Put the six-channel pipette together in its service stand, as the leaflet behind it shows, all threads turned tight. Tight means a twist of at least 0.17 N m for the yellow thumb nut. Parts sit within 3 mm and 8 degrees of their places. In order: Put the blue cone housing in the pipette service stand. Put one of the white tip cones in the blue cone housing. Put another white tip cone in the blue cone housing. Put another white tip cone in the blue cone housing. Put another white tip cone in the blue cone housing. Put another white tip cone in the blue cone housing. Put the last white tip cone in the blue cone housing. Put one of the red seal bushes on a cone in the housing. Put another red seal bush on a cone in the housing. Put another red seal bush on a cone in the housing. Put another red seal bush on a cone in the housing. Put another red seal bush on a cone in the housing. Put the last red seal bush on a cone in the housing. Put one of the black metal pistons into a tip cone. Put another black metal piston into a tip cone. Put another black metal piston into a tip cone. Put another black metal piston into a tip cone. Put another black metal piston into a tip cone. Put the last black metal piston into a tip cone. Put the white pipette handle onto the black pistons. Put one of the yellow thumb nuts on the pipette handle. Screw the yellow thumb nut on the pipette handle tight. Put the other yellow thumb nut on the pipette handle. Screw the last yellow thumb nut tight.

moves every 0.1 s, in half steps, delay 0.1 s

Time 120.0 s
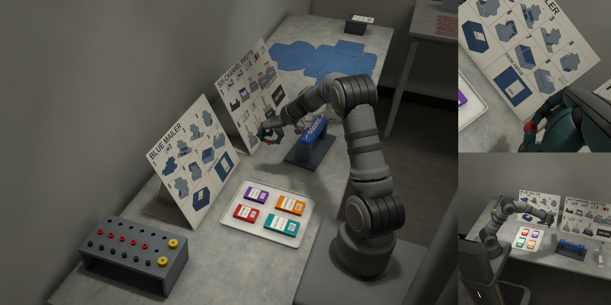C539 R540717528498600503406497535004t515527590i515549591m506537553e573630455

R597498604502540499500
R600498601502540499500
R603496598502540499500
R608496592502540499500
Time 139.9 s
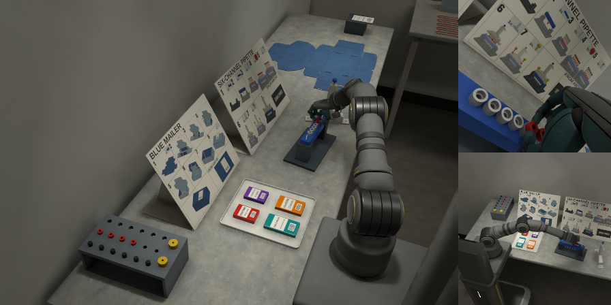C539 R584724565500600509429494570008t514524590i515551592m506538553e590653473

R496470495t500497500m500499504
R483452479t500499500m500498506
R467442457497502499500m500499506
R443444430494504496500i500501500m499500505
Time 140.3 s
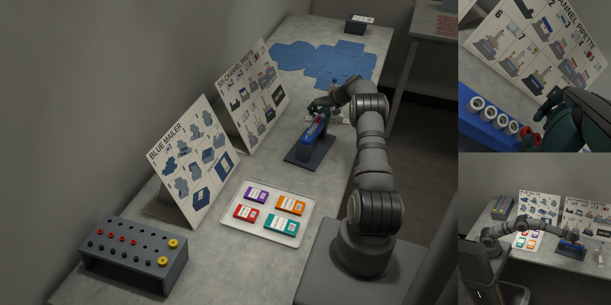C539 R582720564500600509429494570012t514521590i514556592m506536558e590650471

R428454405491504493500
R418464392488504490500e442404421
R416472384486504490500m500500501
R416478380485504489500
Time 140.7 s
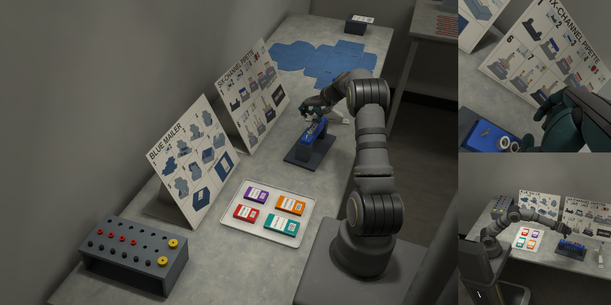C539 R570712547505600503431501572012t514522590i514557592m505536562e581631458

R416484380485506489500
R414486381484506487500
R414488381482506487500
R413490383483504489500
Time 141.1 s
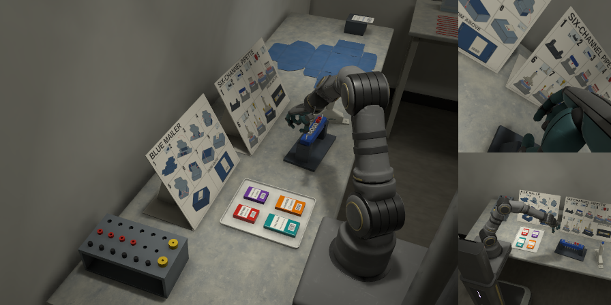C539 R556709527512599495433511574012t514522590i514557592m505536562e575621444

R411492384485504489500
R408492387486504490500
R406494388488504492500
R405496391489504493500
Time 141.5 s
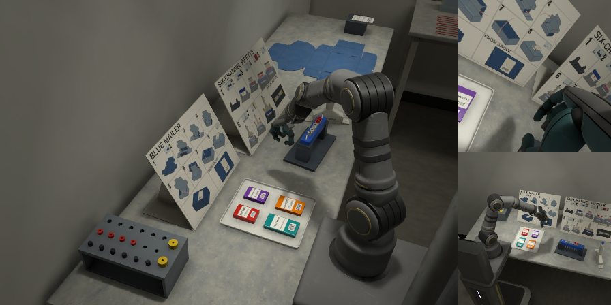C539 R542708508517598487436521574012t514522590i514557592m505536562e572617432

R403498391490504495500
R400500395492506497500
R396502396495506498500
R393504399
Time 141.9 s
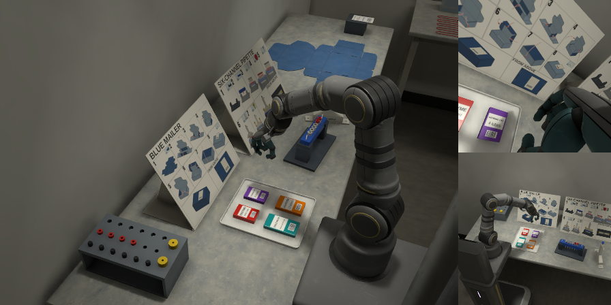C539 R526708490519597483438526575012t514522590i514557592m505536562e572615424

R390504403499504503500
R389506405500504504500
R387508406502506506500
R384510409505506507500
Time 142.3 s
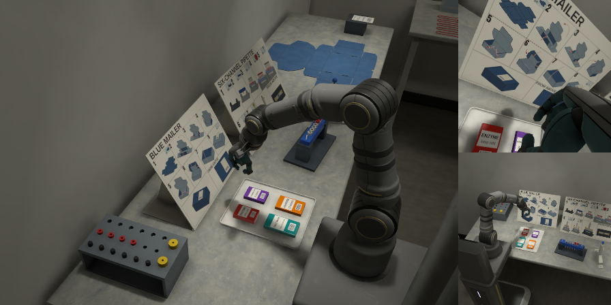C539 R509709474518597482440525576012t514522590i514557592m505536562e568615421

R383510412507504508500
R382514414508504510500
R379514418509504512500
R380516419511504511500
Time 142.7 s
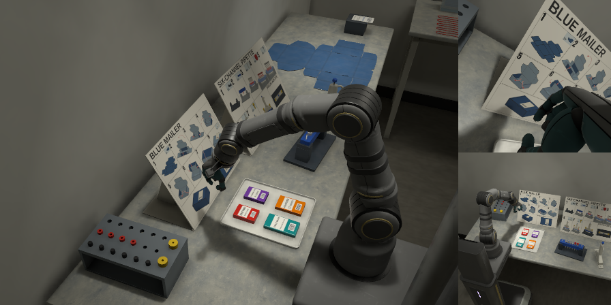C539 R490711460513598486441519578012t514522590i514557592m505536562e560617417

R378518422511504511500
R378520422513504512500
R378522422513504512500
R378524422513504512500
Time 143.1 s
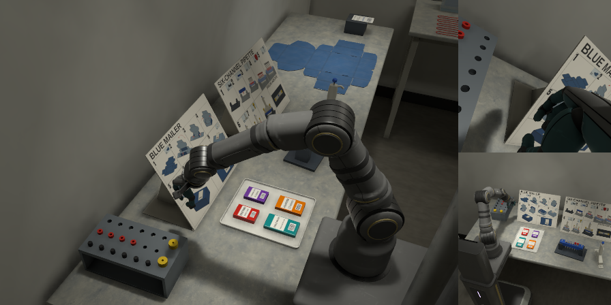C539 R470714447507599493442510581012t514522590i514557592m505536562e548624411

R379526424511504511500
R386530426510504509500
R395536431507504508500
R413542441505502507500
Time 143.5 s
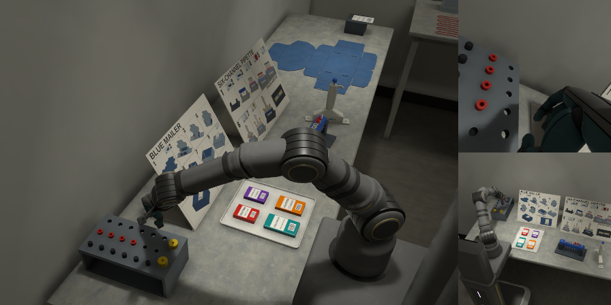C539 R451719435502600499443502582012t514522590i514557592m505536562e536635403

R434544455
R459532471501500504500
hold
hold
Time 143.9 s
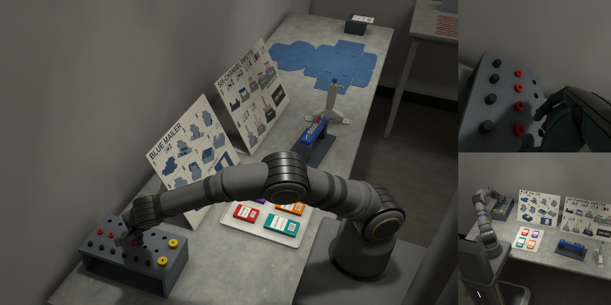C539 R442725429500600500444500583012t514522590i514557592m505536562e530644401

hold
R501500502
hold
R501502502
R501506502
R501512502
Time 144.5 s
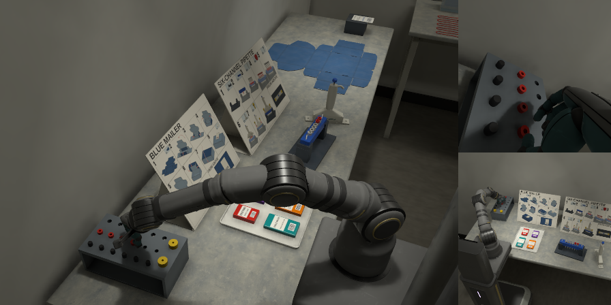C539 R442725428500600500444500583012t514522590i514557592m505536562e529645400

R501520502
R501524502
R501522502
R501514502t500505501i500495500
